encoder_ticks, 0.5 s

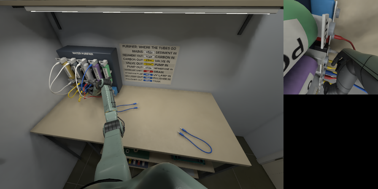R joints 34 49 62 38 -70 146, 861 -360 148, 100 7 3, 2 15 -99, 41, tips 20 15 142, 19 98 143, 8 53 90, -13 48 80. Torso joints 504. Base. Head -54 43. Camera 79 -67 690, 43 -59 -68, -81 -59 0
2440,2606,2748,2485,1252,3705,41,20,15,142,19,98,143,8,53,90,-13,48,80,504,0,0,2048,1433,2536

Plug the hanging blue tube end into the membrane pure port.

2473,2487,3004,2399,1087,3507,41,19,15,142,19,98,143,8,52,89,-14,48,80,504,0,0,2048,1432,2536
